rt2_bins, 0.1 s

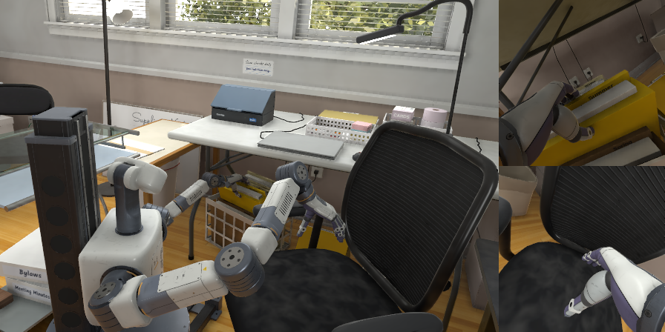R 621 13 624, 0 0 -100, 100 0 0, 96, tips 15 -12 123, 21 106 124, 4 106 125, -13 107 122, -28 104 102. L 406 840 384, 51 28 -81, -57 -59 -57, 56, tips 15 -10 124, 21 -82 125, 4 -81 125, -13 -82 121, -27 -90 109. Base. Camera 357 -1010 1221, 4 94 -35, 100 -2 5

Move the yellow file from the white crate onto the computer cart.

0 128 128 128 128 128 128 0 128 128 128 128 128 128 128 128 128 128 128 128 128 128 128 126 124 133 135 123 128 145 128 128 128 128 128 128 128 128 128 128 128 128 128 128 128 128 128 128
